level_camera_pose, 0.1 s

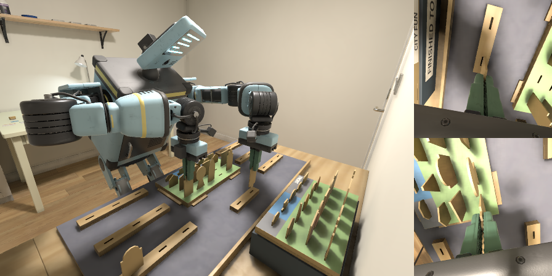R -48 341 550, 0 100 0, 76 0 -65, 5. L 164 320 581, 0 100 0, -76 0 65, 2. Base. Camera 444, 1 36 93, 100 -3 0
R488585387500600500576500435005 L541580395500600500424500565002 B500500500

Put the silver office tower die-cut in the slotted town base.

R488583387500600500576500435007 L538577398500600500424500565000
